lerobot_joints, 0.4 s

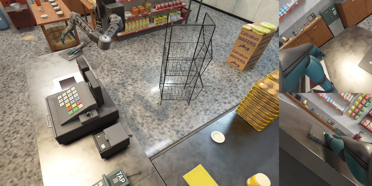R joints -8 25 -39 121 -28 -53 50, 446 -83 798, 39 6 -92, 91 12 40, 31, tips 55 104 74, 27 145 95, 4 155 100, -18 146 96. L joints 80 51 -62 125 61 -97 65, 492 160 1120, 0 0 -100, -100 0 0, 96, tips 15 12 123, 21 -106 124, 4 -106 125, -12 -107 122. Torso joints 341. Base. Camera 639 1680 1861, -35 -60 -72, -86 51 0
{"right_j1.pos": -7.7, "right_j2.pos": 25.1, "right_j3.pos": -39.0, "right_j4.pos": 121.2, "right_j5.pos": -27.6, "right_j6.pos": -52.7, "right_j7.pos": 49.7, "right_grip.pos": 32, "right_thumb_x.pos": 55.4, "right_thumb_y.pos": 103.8, "right_thumb_z.pos": 74.4, "right_index_x.pos": 26.9, "right_index_y.pos": 144.6, "right_index_z.pos": 95.2, "right_middle_x.pos": 4.2, "right_middle_y.pos": 154.9, "right_middle_z.pos": 99.6, "right_ring_x.pos": -17.6, "right_ring_y.pos": 145.8, "right_ring_z.pos": 95.7, "left_j1.pos": 79.9, "left_j2.pos": 50.7, "left_j3.pos": -61.9, "left_j4.pos": 124.9, "left_j5.pos": 60.9, "left_j6.pos": -96.8, "left_j7.pos": 65.2, "left_grip.pos": 100, "left_thumb_x.pos": 15.1, "left_thumb_y.pos": 12.0, "left_thumb_z.pos": 123.1, "left_index_x.pos": 21.1, "left_index_y.pos": -105.7, "left_index_z.pos": 124.2, "left_middle_x.pos": 4.0, "left_middle_y.pos": -106.2, "left_middle_z.pos": 125.3, "left_ring_x.pos": -12.5, "left_ring_y.pos": -106.9, "left_ring_z.pos": 121.6, "t1.pos": 341.3, "forward.pos": 0.0, "left.pos": 0.0, "turn_left.pos": 0.0}

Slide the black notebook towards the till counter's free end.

{"right_j1.pos": -7.8, "right_j2.pos": 25.3, "right_j3.pos": -39.4, "right_j4.pos": 121.0, "right_j5.pos": -26.1, "right_j6.pos": -53.9, "right_j7.pos": 49.0, "right_grip.pos": 17, "right_thumb_x.pos": 55.1, "right_thumb_y.pos": 103.7, "right_thumb_z.pos": 74.4, "right_index_x.pos": 27.9, "right_index_y.pos": 138.5, "right_index_z.pos": 102.2, "right_middle_x.pos": 5.4, "right_middle_y.pos": 146.9, "right_middle_z.pos": 108.5, "right_ring_x.pos": -17.7, "right_ring_y.pos": 140.1, "right_ring_z.pos": 102.7, "left_j1.pos": 79.9, "left_j2.pos": 50.8, "left_j3.pos": -61.9, "left_j4.pos": 125.1, "left_j5.pos": 61.0, "left_j6.pos": -96.9, "left_j7.pos": 65.3, "left_grip.pos": 100, "left_thumb_x.pos": 15.1, "left_thumb_y.pos": 12.0, "left_thumb_z.pos": 123.1, "left_index_x.pos": 21.1, "left_index_y.pos": -105.7, "left_index_z.pos": 124.2, "left_middle_x.pos": 4.0, "left_middle_y.pos": -106.2, "left_middle_z.pos": 125.3, "left_ring_x.pos": -12.5, "left_ring_y.pos": -106.9, "left_ring_z.pos": 121.6, "t1.pos": 340.9, "forward.pos": 0.0, "left.pos": 0.0, "turn_left.pos": 0.0}
